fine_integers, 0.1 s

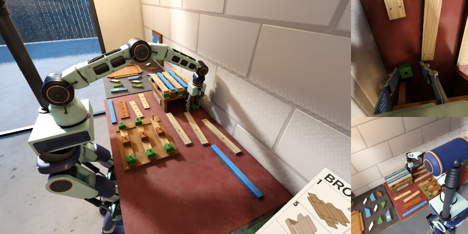R 693 75 28, -2 18 -98, -99 -12 0, 64. Base. Camera 222 -754 630, 31 75 -59, 92 -39 -1
69255,7467,2756,-22540,19998,2128,6444,0,0,0

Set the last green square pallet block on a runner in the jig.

69259,7450,2778,-22534,19999,2110,2834,2,4,0
